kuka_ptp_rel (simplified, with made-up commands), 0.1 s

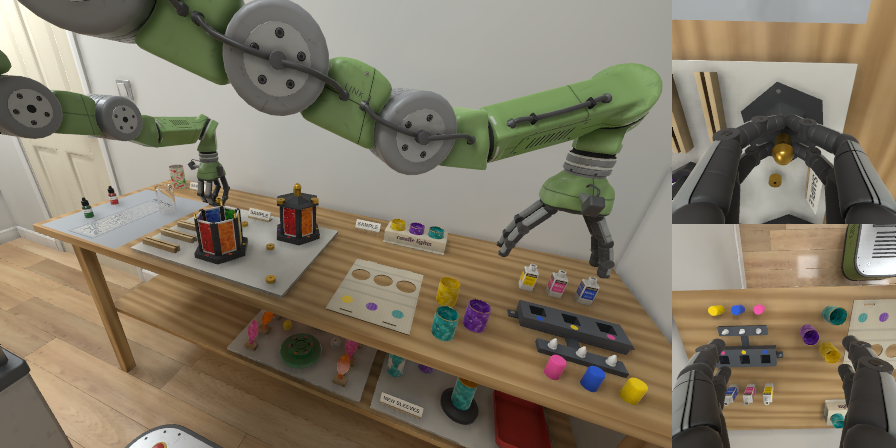R joints 58 67 -12 50 131 132 -16, 413 -719 232, 0 0 -100, 0 100 0, 126, tips 18 -74 147, 18 74 147, -18 74 147, -18 -74 147. L joints 4 26 40 18 149 102 -36, 624 231 73, 0 0 -100, 100 -1 0, 0, tips 19 8 143, 18 -5 142, -18 -17 146, -18 15 146. Torso joints 791. Base. Camera -152 -526 499, 84 32 -44, 37 -93 4

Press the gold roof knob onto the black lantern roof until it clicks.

L: PTP_REL {A1 0.00, A2 0.56, A3 -1.23, A4 -0.03, A5 0.42, A6 -0.94, A7 0.41}
L: GRIP(9.4)
L: SET_thumb({thumb_x 0.0, thumb_y 4.4, thumb_z 1.4})
L: SET_index({index_x 0.0, index_y -5.5, index_z 2.0})
L: SET_middle({middle_x 0.0, middle_y -6.0, middle_z 2.3})
L: SET_ring({ring_x 0.0, ring_y 5.9, ring_z 2.5})
